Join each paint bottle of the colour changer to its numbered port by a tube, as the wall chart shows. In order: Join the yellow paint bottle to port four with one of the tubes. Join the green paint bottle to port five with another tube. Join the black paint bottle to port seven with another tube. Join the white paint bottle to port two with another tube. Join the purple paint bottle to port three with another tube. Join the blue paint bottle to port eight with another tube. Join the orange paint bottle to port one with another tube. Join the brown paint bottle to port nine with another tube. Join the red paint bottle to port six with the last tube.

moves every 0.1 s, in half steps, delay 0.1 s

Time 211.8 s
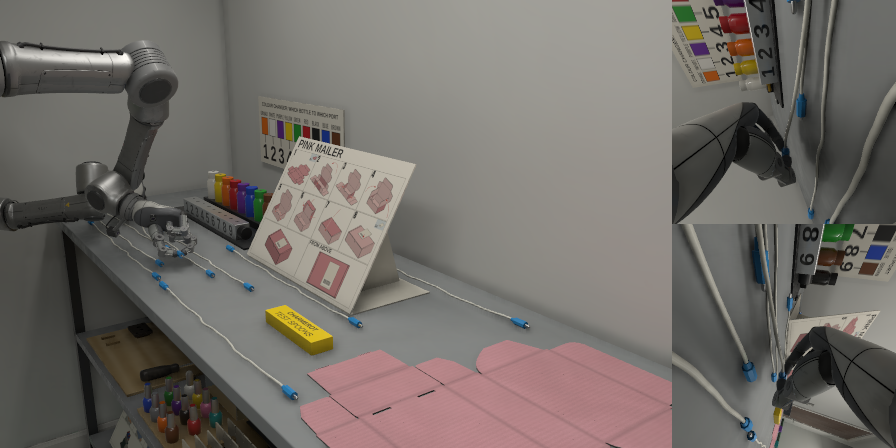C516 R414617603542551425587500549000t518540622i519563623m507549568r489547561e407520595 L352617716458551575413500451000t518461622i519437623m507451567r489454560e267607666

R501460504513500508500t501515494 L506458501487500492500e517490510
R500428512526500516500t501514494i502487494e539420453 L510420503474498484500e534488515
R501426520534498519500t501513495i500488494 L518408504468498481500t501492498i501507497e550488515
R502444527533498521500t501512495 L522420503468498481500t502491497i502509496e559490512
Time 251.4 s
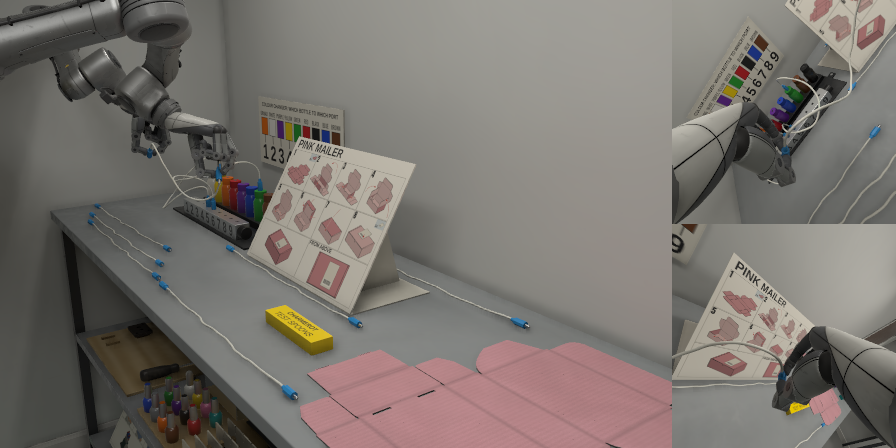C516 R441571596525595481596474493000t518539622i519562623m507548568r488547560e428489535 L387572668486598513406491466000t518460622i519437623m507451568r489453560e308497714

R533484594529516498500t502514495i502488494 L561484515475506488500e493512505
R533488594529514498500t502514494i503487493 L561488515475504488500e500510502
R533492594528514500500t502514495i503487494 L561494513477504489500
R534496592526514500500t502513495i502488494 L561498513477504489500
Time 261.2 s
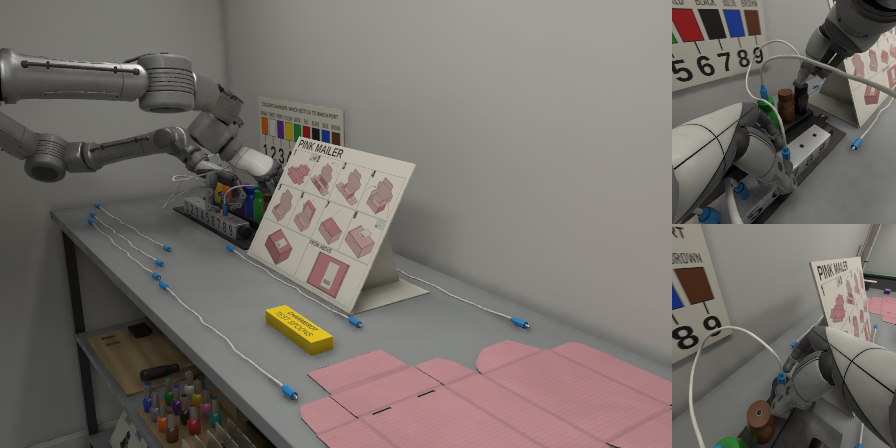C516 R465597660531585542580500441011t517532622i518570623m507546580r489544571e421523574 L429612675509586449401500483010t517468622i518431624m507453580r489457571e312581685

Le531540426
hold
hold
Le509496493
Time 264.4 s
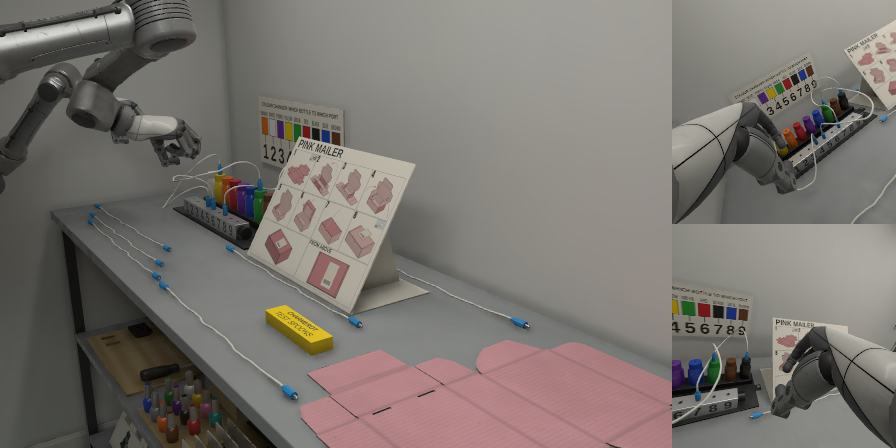C516 R417569623532585542594468494011t517532622i518570623m507546580r489544571e427494549 L366569699532594490410527465011t517468622i518431624m507453580r489457571e265590691

R500500498
hold
hold
hold
L506510485507490505500
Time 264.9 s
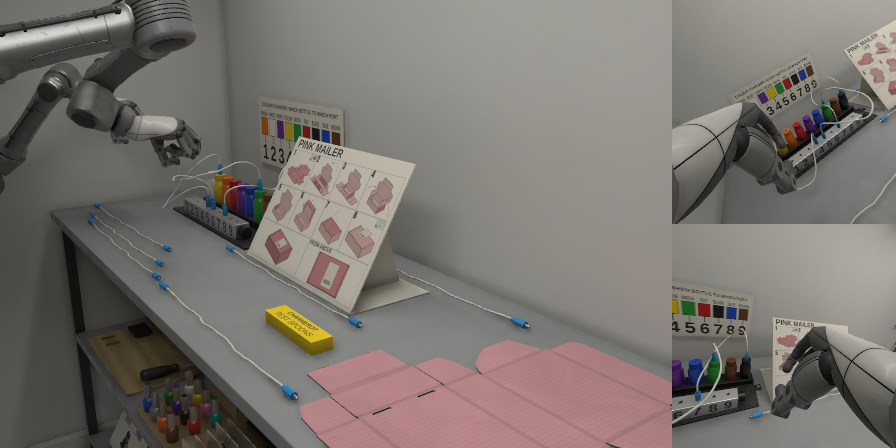C516 R417569623532585542594468494011t517532622i518570623m507546580r489544571e427494549 L366569700532594490410527465011t517468622i518431624m507453580r489457571e265590691

L512522469513480510500
L518528460515476510500
L518528460517476510500
L516528460517476510500
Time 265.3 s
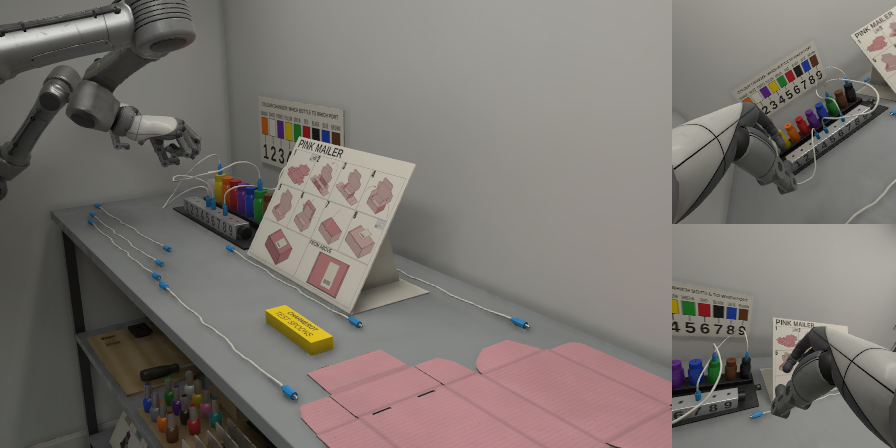C516 R417569623532585542594468494011t517532622i518570623m507546580r489544571e427494549 L369574695527596502414525455011t517468622i518431624m507453580r489457571e272594687

L515526464515478510500
L509514477509486507500
hold
L498500498
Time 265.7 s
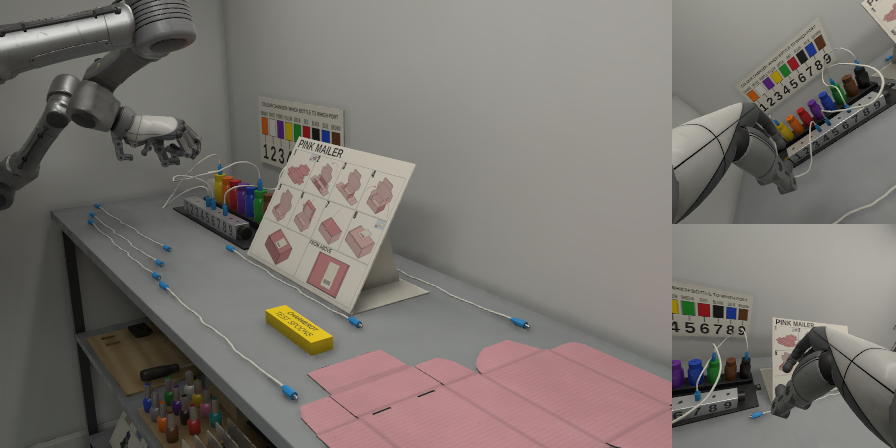C516 R417569623532585542594468494011t517532622i518570623m507546580r489544571e427494549 L371579689520597514419524446011t517468622i518431624m507453580r489457571e278595684

hold
hold
hold
L500498498
L502498498
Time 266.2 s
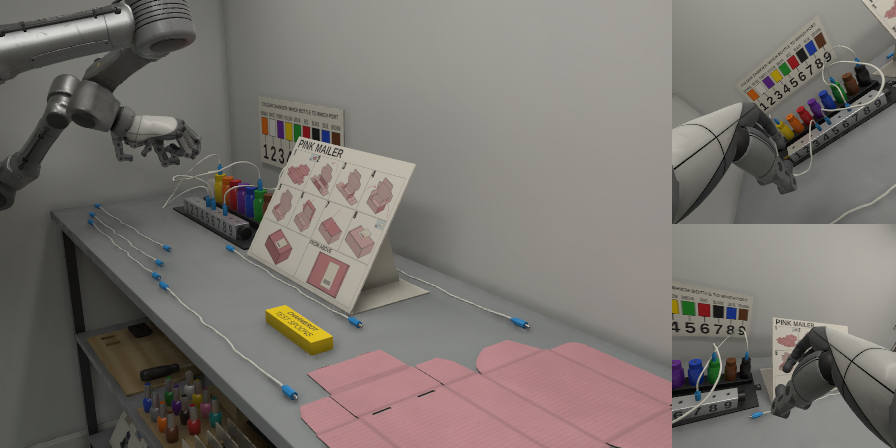C516 R417569623532585542594468494011t517532622i518570623m507546580r489544571e427494549 L371579689520597514419524446011t517468622i518431624m507453580r489457571e278595684

hold
hold
hold
Le508510485
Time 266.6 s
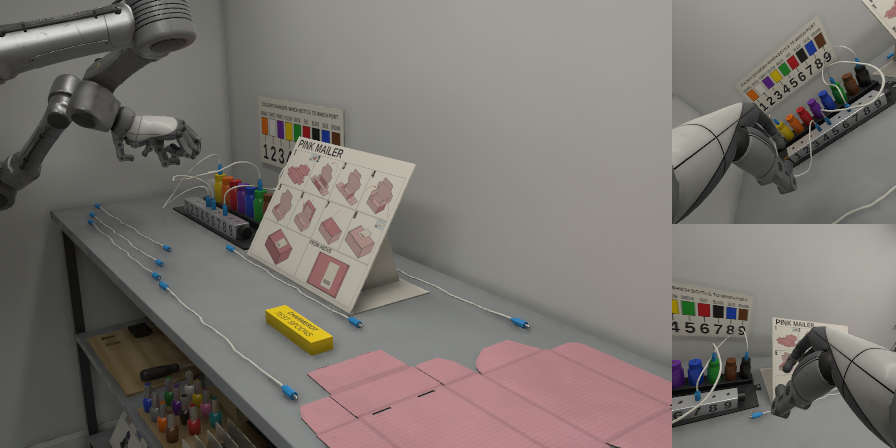C516 R417569623532585542594468494011t517532622i518570623m507546580r489544571e427494549 L372579689520597514419524447011t517468622i518431624m507453580r489457571e278595684

Le523528455
Le536538432
Le541538425
Le545532424
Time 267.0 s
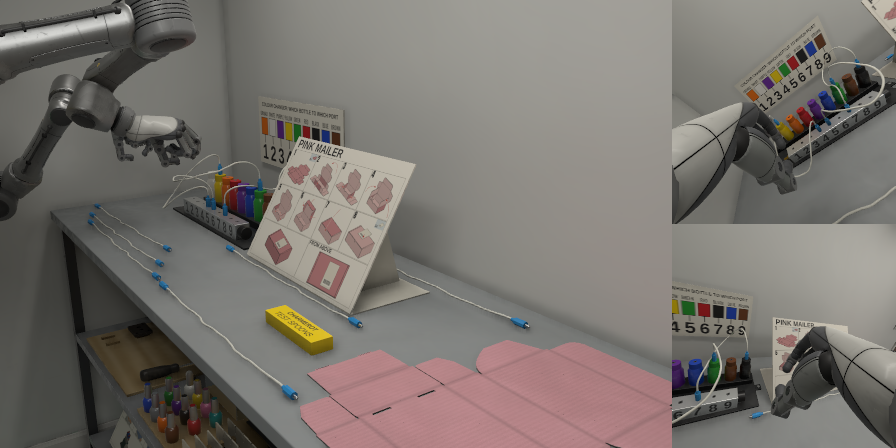C516 R417569623532585542594468494011t517532622i518570623m507546580r489544571e427494549 L372579689520597513419524447011t517468622i518431624m507453580r489457571e282600675

Le547526424
L498498500e536516442
Le518506472
hold
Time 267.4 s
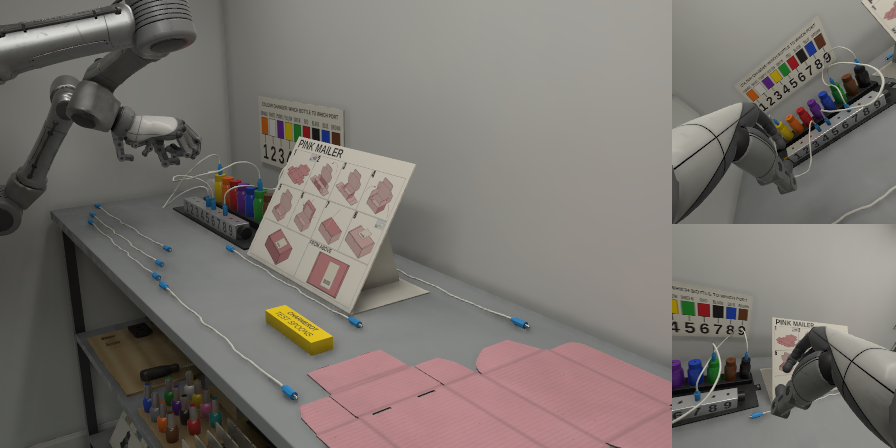C516 R417569623532585542594468494011t517532622i518570623m507546580r489544571e427494549 L372579689520597513419524447011t517468622i518431624m507453580r489457571e291606660

hold
B501501500
B507508500
B516517500
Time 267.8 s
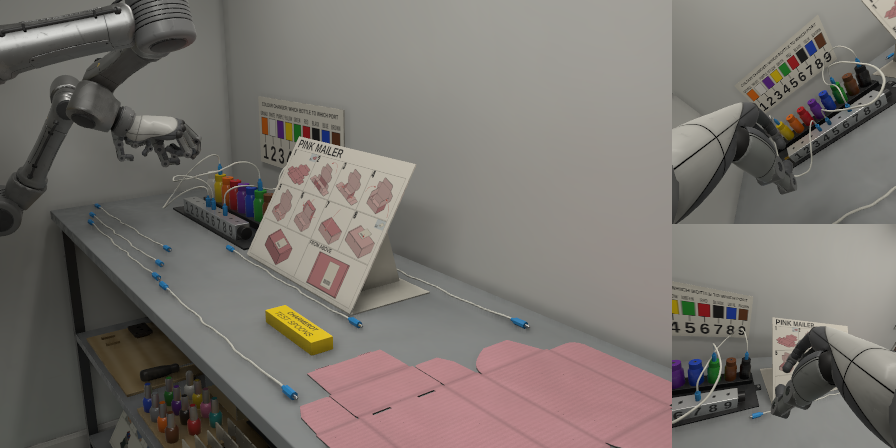C516 R417569624532585542594468494011t517532622i518570623m507546580r489544571e428494551 L372578690520597514419524447011t517468622i518431624m507453580r489457571e291606661

B522523499
B519520500
B510511500
hold
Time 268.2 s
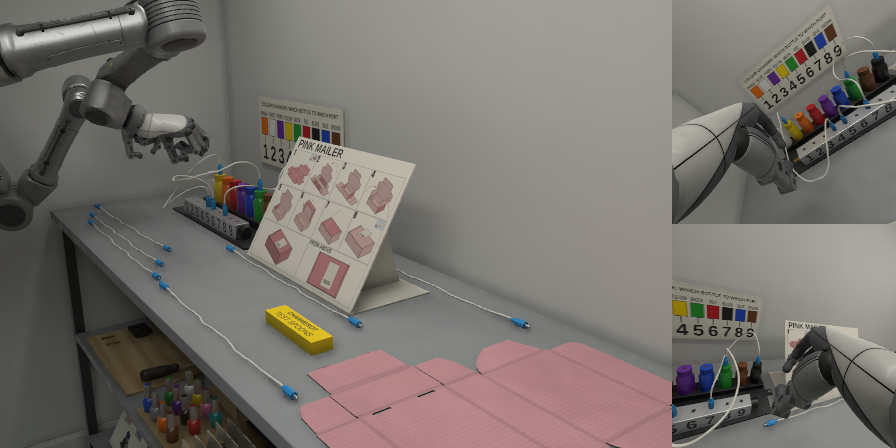C516 R420570638532586541595468494011t517532622i518570623m507546580r489544571e429494561 L374580704520597513419523446011t517468622i518431624m507453580r489457571e293606672

hold
hold
hold
hold
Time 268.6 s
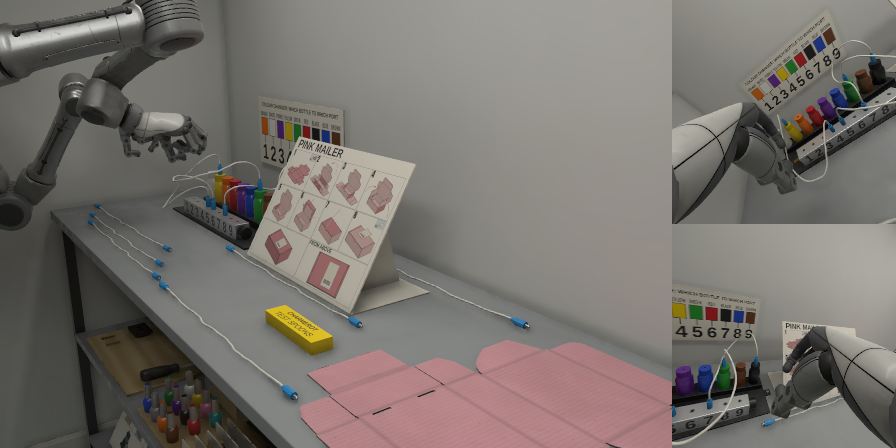C516 R419569634532585542594468494011t517532622i518570623m507546580r489544571e429494560 L374578700520597514419524447011t517468622i518431624m507453580r489457571e293606671

hold
hold
hold
hold
